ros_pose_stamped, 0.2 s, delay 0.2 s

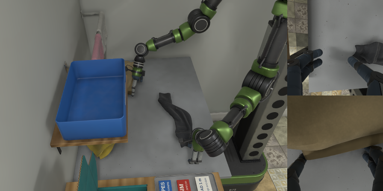R 625 -133 20, 9 -4 -99, -32 -95 1, 120, tips 0 -69 146, 12 68 146, -12 68 147. L 394 401 85, 14 -14 -98, 0 -99 14, 54, tips 0 36 146, 12 -35 147, -12 -35 146. Base. Camera 600 997 1001, -1 -73 -68, -100 4 -3
right_pose: {position: {x: 0.6252, y: -0.1327, z: 0.0201}, orientation: {x: 0.985, y: -0.164, z: 0.049, w: 0.013}}
right_gripper: {position: 0.1197}
right_thumb: {thumb_x: 0.0000, thumb_y: -0.0689, thumb_z: 0.1459}
right_index: {index_x: 0.0115, index_y: 0.0681, index_z: 0.1463}
right_middle: {middle_x: -0.0115, middle_y: 0.0676, middle_z: 0.1465}
left_pose: {position: {x: 0.3936, y: 0.4011, z: 0.0850}, orientation: {x: 0.995, y: 0.003, z: 0.071, w: 0.071}}
left_gripper: {position: 0.0543}
left_thumb: {thumb_x: 0.0000, thumb_y: 0.0364, thumb_z: 0.1458}
left_index: {index_x: 0.0115, index_y: -0.0349, index_z: 0.1465}
left_middle: {middle_x: -0.0115, middle_y: -0.0351, middle_z: 0.1464}
base: {forward: 0.0000, left: 0.0000, turn_left: 0.000}

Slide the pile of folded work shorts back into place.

right_pose: {position: {x: 0.6268, y: -0.1417, z: 0.0203}, orientation: {x: 0.990, y: -0.129, z: 0.050, w: 0.011}}
right_gripper: {position: 0.1167}
right_thumb: {thumb_x: 0.0000, thumb_y: -0.0668, thumb_z: 0.1460}
right_index: {index_x: 0.0115, index_y: 0.0667, index_z: 0.1473}
right_middle: {middle_x: -0.0115, middle_y: 0.0679, middle_z: 0.1470}
left_pose: {position: {x: 0.3938, y: 0.4013, z: 0.0848}, orientation: {x: 0.995, y: 0.003, z: 0.071, w: 0.070}}
left_gripper: {position: 0.0551}
left_index: {index_x: 0.0115, index_y: -0.0347, index_z: 0.1466}
left_middle: {middle_x: -0.0115, middle_y: -0.0356, middle_z: 0.1464}
base: {forward: 0.0000, left: -0.0001, turn_left: 0.000}
